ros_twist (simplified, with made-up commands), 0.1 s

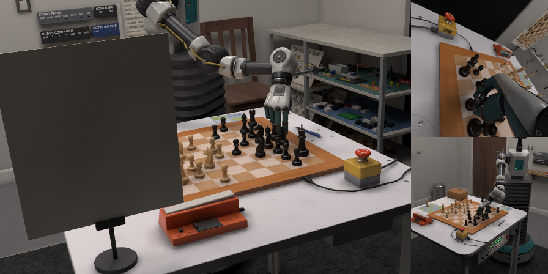R 625 -366 64, -1 0 -100, 22 -98 0, 14, tips 15 31 124, 24 59 125, 6 60 124, -10 42 56, -22 41 51. Base. Camera 1220 -1781 591, -50 80 -33, 86 51 -7

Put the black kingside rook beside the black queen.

twist: {linear: {x: 0.000, y: 0.000, z: 0.000}, angular: {x: 0.00, y: 0.00, z: 0.00}}
gripper: {position: 0.000}
thumb: {thumb_x: 0.000, thumb_y: 0.000, thumb_z: 0.000}
index: {index_x: 0.000, index_y: 0.000, index_z: 0.000}
middle: {middle_x: 0.000, middle_y: 0.000, middle_z: 0.000}
ring: {ring_x: 0.000, ring_y: 0.000, ring_z: 0.000}
little: {little_x: 0.000, little_y: 0.000, little_z: 0.000}
cmd_vel: {linear: {x: 0.000, y: 0.000}, angular: {z: 0.00}}
